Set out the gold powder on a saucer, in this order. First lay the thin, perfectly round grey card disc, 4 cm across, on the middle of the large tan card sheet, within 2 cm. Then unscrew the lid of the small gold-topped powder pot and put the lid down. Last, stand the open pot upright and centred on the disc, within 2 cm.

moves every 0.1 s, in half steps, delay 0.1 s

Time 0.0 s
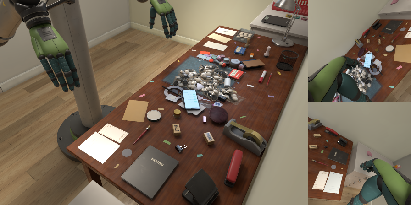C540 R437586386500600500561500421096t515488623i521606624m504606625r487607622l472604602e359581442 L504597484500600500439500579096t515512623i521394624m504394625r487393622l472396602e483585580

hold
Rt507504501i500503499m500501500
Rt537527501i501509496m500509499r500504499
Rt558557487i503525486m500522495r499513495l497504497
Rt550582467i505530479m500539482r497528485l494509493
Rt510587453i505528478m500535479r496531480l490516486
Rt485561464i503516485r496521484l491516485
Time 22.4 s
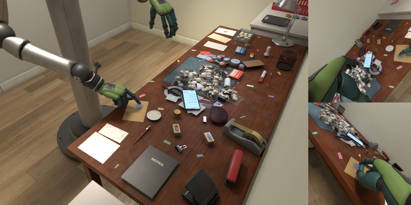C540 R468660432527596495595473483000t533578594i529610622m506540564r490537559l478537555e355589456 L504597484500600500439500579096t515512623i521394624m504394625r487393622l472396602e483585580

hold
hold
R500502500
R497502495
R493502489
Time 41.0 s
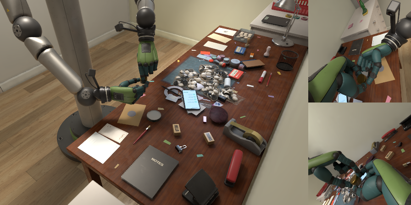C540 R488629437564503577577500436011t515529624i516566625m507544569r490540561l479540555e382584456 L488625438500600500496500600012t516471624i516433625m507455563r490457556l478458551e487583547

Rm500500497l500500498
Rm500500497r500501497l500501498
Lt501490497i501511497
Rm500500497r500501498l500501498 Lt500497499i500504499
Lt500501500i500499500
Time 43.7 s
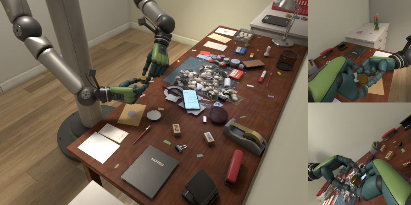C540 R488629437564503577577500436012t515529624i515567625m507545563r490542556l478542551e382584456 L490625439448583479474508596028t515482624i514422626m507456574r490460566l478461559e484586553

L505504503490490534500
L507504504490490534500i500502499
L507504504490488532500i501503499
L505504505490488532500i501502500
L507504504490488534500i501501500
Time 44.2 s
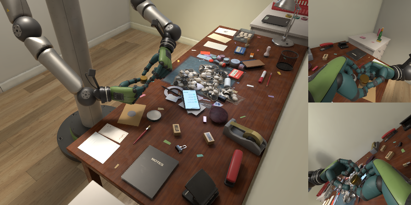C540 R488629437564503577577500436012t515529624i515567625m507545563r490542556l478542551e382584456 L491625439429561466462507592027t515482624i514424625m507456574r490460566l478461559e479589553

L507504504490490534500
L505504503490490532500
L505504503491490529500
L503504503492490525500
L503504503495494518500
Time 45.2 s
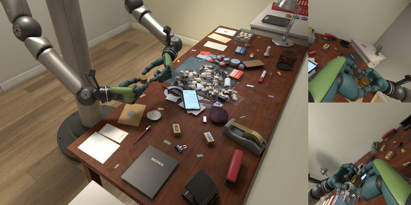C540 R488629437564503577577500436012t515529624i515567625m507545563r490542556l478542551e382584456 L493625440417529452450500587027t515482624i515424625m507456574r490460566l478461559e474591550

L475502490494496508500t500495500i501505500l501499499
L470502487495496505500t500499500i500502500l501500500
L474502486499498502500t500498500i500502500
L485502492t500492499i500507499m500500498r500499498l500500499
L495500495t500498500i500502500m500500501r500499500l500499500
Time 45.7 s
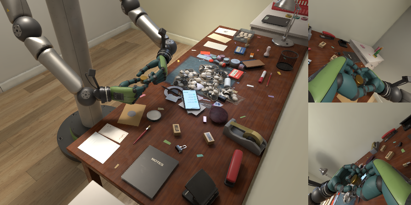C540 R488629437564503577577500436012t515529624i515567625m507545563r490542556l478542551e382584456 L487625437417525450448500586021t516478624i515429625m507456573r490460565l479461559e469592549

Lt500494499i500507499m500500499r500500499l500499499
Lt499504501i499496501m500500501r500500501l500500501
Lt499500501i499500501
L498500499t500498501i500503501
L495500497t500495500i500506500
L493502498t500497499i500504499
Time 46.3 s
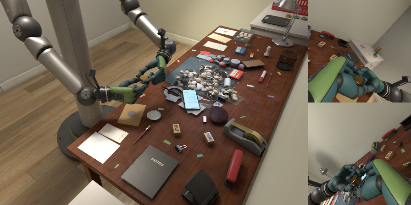C540 R488629437564503577577500436012t515529624i515567625m507545563r490542556l478542551e382584456 L486625437417525450448500585015t515474625i515432626m507457574r490459566l479461559e469592549

L495504497t500492498i501507498m500500499r500500499l500500499
L495506497t501488497i502511497m500500497r500500497l500500497
L495506497t501486496i502513496m500500497l501500497
L496504499m500500497r500500497
L498502499501500502500t500490497m500500497r500500497l501499498
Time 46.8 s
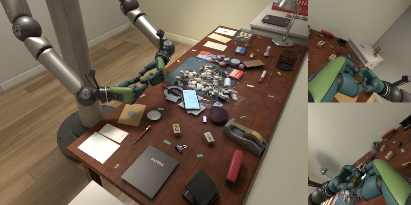C540 R487629437564503577577500436012t515529624i515567625m507545563r490542556l478542551e382584456 L485626436417524450448500586003t516467623i516441624m507456570r490460563l479461557e468592548

Li501507498m500500497l500500498
Lm500500497r500500497l500500498
Rt503524491i505474490r500501500 Lt500487496i502511496m500500497r500500497l500500498
Rt505536483i507463482 Lt502475489i504523489l500499498
Rt505538482i507461481 Lt503466482i506531482r499499498
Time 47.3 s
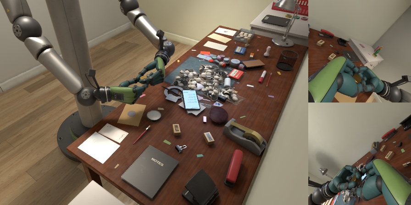C540 R488629437564503577577500436011t515529624i516567625m507545563r490542556l478542551e382584456 L485626436417524450448500586001t516465622i517443623m507456565r491460559l479460554e468592548

Rt505538481i506460479 L498502499t504466482m500500499l500499499
Ri507460480 L498502499t503466483i505526485r500499499l500499499
Lm500501501r500499499l500499499
Lt501467482r500499499l500499499
L501502502500500500500t501466482i505525486
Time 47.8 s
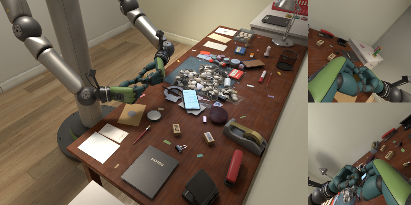C540 R488629437564503577577500436010t514531623i515567625m507545563r490543556l478542551e382584456 L484626435417524450448500586000t519461622i518450621m506454562r490458557l478459552e468592547

Lt501469483i506527484r500499499
Li506528483
Rt509537482i508459479 Lt501469482i507530481
Rt509535484i507462482r500501499 Lt501469483
Rt508532486i506465484 L501502502t499479490i504520489m500500502r500501502l501501501
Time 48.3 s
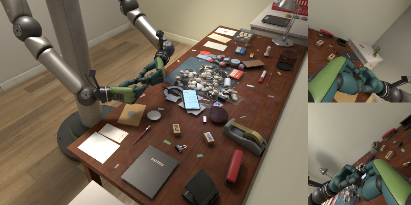C540 R488629437564503577577500436010t513530623i515567625m507545563r490543556l478542551e382584456 L484626435417524450448500586000t520457621i517449622m507455562r490457556l478458551e468592547

Rt507529488i506468487 L503500503t496502500i500498500m500501507r500501504l500501503
Rt507527489i505470488 L503498505t495518503i498483503m500501508r500501506l500502504
Rt507526490i505471489 L503500505t495521503i498480503m500501511r500501504
Rt506525491i504472490 L503500505t494522502i497480502m499500510l501502504
L502500501i499491500m499500508r500500502
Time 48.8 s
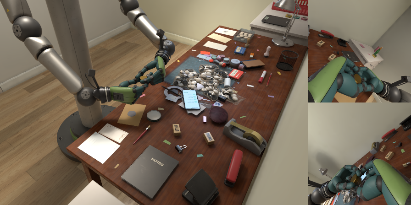C540 R488629436564503577577500436011t516530624i515567625m507545563r490543556l478542551e382584456 L485626436417524450448500586018t516476625i515430626m506457572r490459562l478461556e468592548

Rt504524491i505474490 L502498501t499502500i500499500r500500502l501501503
Lt500497500i500503500r500500502
L500500500t501496500m500499502r500500502
Rt501524492i503475491 Ll500499501
Lr500500502
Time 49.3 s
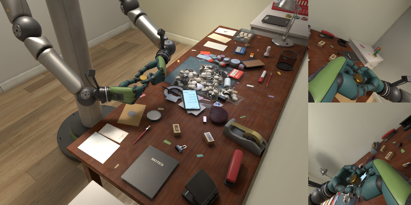C540 R488629437564503577577500436011t517529624i516567625m507545563r490543556l478542551e382584456 L486626437417524450448500586020t515478624i515429626m506457576r490459565l479461559e469592549

Lm500499501r500501501
L499498498t500498500m500499500
L502496499500496500500
L504494501501488498500t500497500
R499502504500508500500 L503496503501482496500t500498500m500500499e491508536
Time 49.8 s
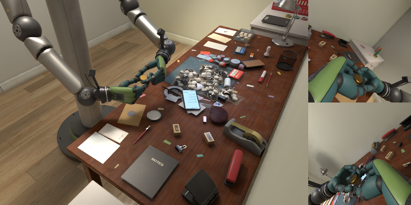C540 R488629437564503577577500436011t517529624i515566625m507545563r490543556l478542551e382584456 L486625437419525447445500583019t515476624i515429625m506456576r490460566l479461560e467593550

R497500503500518500500 L501498504503476497500t500500499e495506545
R495500503500526500500 L501496502503474497500t500501500e495506545
R497500503500528500500 L500496500503476497500e496504538
R497500505500526500500 L500498500501480498500e495502528
R497500503500522500500 L500498500501484498500
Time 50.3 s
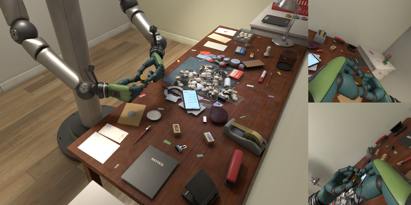C540 R488629437578503563563500422011t517529624i515566625m507545563r490543556l478542551e373590463 L487624436432528433430500571019t515477624i515430625m506456575r490460566l479461560e467594559

R498500501500514500500
hold
hold
hold
R500500500491500498500 L501504502498502501500
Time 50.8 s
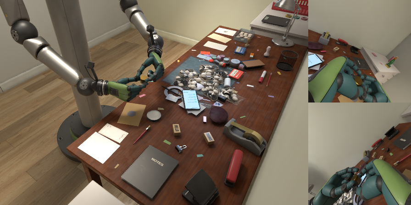C540 R487629437583503556556500417011t517529624i515566625m507545563r490543556l478542551e370593469 L487624436436529429426500567019t515477624i515430625m506456575r490460566l479461560e466594562

R501500498484500496500t500524492 L499506502497506503500
R502500499488500495500 L498506501
R500500500495500497500
L500502500
hold
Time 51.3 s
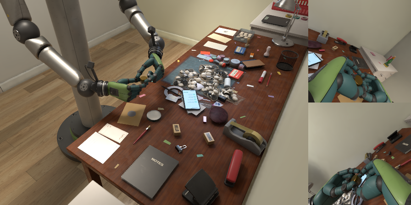C540 R487629437583505556556492418011t515529624i515566625m507545563r490543556l478542551e372592470 L487625437434527431428500569019t515477624i515430625m506456575r490460566l479461560e465595561

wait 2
L498502499t500495500i500505500
L497504497
L495504495t500495500i500505500
L495504495t500497499i500504499
L495504495500500500500t501490497i501511497m500500497r500499498l500500498
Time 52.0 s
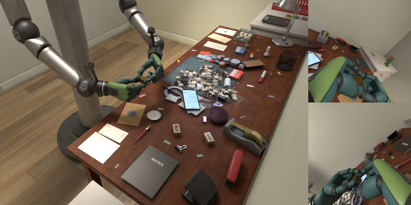C540 R487629437583505556556492418011t515529624i515566625m507545563r490543556l478542551e371593470 L486626436434527430428500569012t515472624i516435625m506456575r490460566l479461560e465595560

L497504495t502480494i503519494r500500497
Rt504524492 Lt502476492i503521492m500500497l501500497
Lt501485495i502511496m500500497r500500497
Lt500487496i501508497m500500497r500500497l501499498
Lt500490497i501505498m500500497r500500497l500500498
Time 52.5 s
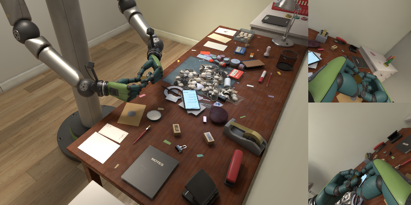C540 R488629437583505556556492418011t515529624i515567625m507545563r490543556l478542551e372592470 L486626435433527431428500569003t516467623i517443623m506455569r490460562l479461556e464595559

L500500500t499494498i500503499
L501500502t500498500i500502500m500500501r500500501l500501500
L501502504t500501500i500501500l500500501
L503502503t500501500i500500499m500500502
Lt500501499i500500499
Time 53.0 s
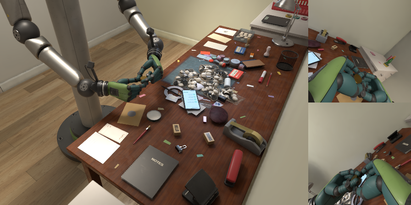C540 R488629437583505556556492418011t515529624i515567625m507545563r490543556l478542551e372592470 L486626436434527430428500569006t517469624i516441624m506455568r491460562l479461556e464595559

L502500501
hold
Lt500499500
hold
L500500500498500499500t500501500i501500500
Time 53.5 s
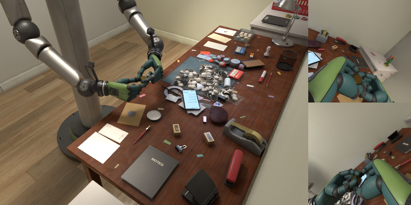C540 R488629437583505556556492418011t515529624i515567625m507545563r490543556l478542551e372592470 L486626436434527430428500569007t517469623i516440623m506455569r491460562l479461556e464595559

L501500502492500494500t500501500
L499500502487500491500
L499502502490500492500
L500502500i499500500
hold
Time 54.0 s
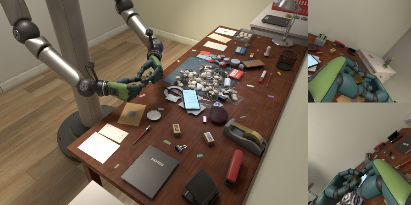C540 R488629437583505556556491418011t515529624i515566625m507545563r490543556l478542551e372593470 L486626436435526429428509569008t517470623i517439624m506455569r491460562l479461556e460596557

hold
L501502502
Li500501499
hold
hold
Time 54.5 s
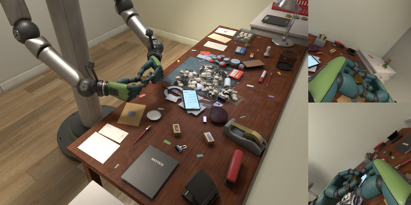C540 R488629437583505556556492418011t515529624i515566625m507545563r490543556l478542551e372592470 L486626436435526429428509569008t517470623i516439624m506455569r491460562l479461556e460596557

L499502498505500503500i500502500
L499504498508500506500e523494510
Le522496511
L500502500
hold
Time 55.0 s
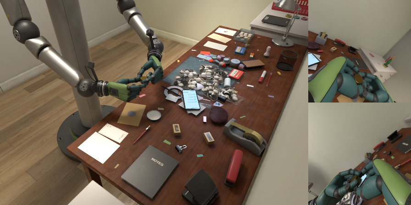C540 R487629437583505556556492418011t515529624i515566625m507545563r490543556l478542551e372592470 L486627436434526429428505569008t517470623i517440624m506455569r491460562l479461556e464595559

hold
L498502499t498501502i498494502m500501506r499500504l500500504
L495502497t498499502
L495504497t498497501
Lt499494500i499495501
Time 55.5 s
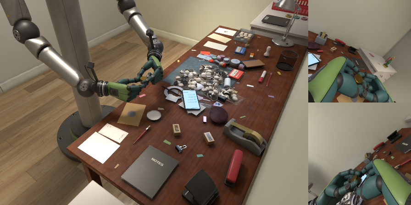C540 R487629437583505556556492418011t515529624i515567625m507545563r490543556l478542551e372592470 L486627436434526429428505569009t516471624i516438625m506457573r490460565l479461559e463595559

R503496503 L497504497t499493500m500500501
Lt500495498i500503499
Lt501488496i501511497m500500498r500499498l501500498
Lt501482493i502517494m500500497r500500497
Rt503526490i505472489 L498504499500502500500t502477491i503520492m500500497l501500497
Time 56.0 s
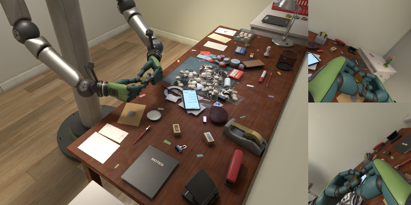C540 R487629436583505556556492418011t515529624i515567625m507545563r490543556l478542551e372592470 L486627435434527429428505569004t516467624i516440624m507456572r490459565l479461559e463595558

Rt503528489i505470488 L498502499499512498500t502472488i504523490m500500497r500500497
L498500499499520498500i504522490m500500497r500500497l501500498
Rt504529488 L498502501499516498500m500500497l500500498
L498504501t502473488m500500497r500500497l500500498
hold
